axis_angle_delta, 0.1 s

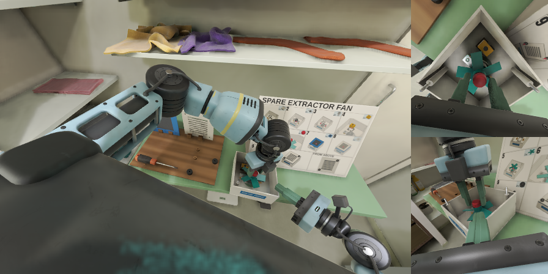R 388 -124 949, 47 85 -24, 87 -49 0, 0. L 426 -38 934, 0 0 -100, 68 -73 0, 36. Base. Camera 113 33 1419, 61 27 -74, 41 -91 0

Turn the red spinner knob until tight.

right position: 0.0 -0.1 -0.5; rotation: -0.71 0.70 0.04 1.0
left position: 0.0 0.0 0.0; rotation: 0.00 0.00 1.00 25.6
base: 0.0 0.0 0.0
